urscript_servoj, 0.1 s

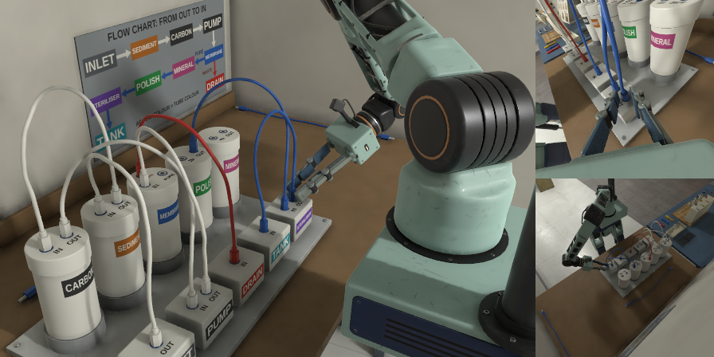R joints 39 69 -36 93 -109 -96 7, 364 -262 84, 42 73 -53, 87 -49 2, 26. Torso joints 431. Base. Camera -51 606 626, 43 -77 -48, -87 -49 1
servoj([0.6869, 1.2086, -0.6231, 1.6238, -1.9002, -1.6735, 0.1237])
rq_move(206)
set_torso([0.431])
set_base([0.000, 0.000, 0.0000])

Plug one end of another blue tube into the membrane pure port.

servoj([0.6996, 1.1962, -0.6336, 1.6157, -1.9170, -1.6906, 0.1295])
